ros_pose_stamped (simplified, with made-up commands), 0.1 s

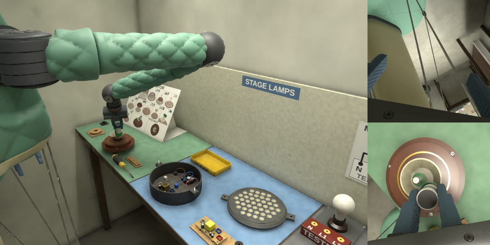R 570 1 132, 27 23 -93, 63 -77 -1, 24. L 244 278 -8, -16 -65 -74, 51 -70 50, 110. Base. Camera -295 -895 679, 79 46 -41, 50 -87 -2
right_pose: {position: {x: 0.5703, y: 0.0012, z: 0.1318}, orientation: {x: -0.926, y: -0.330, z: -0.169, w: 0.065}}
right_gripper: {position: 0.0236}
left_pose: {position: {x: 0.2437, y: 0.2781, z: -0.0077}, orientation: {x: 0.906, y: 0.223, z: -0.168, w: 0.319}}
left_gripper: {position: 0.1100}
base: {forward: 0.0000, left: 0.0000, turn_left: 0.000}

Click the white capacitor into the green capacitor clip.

right_pose: {position: {x: 0.5699, y: 0.0006, z: 0.1236}, orientation: {x: -0.925, y: -0.328, z: -0.177, w: 0.074}}
right_gripper: {position: 0.0000}
left_pose: {position: {x: 0.2437, y: 0.2783, z: -0.0078}, orientation: {x: 0.906, y: 0.223, z: -0.167, w: 0.319}}
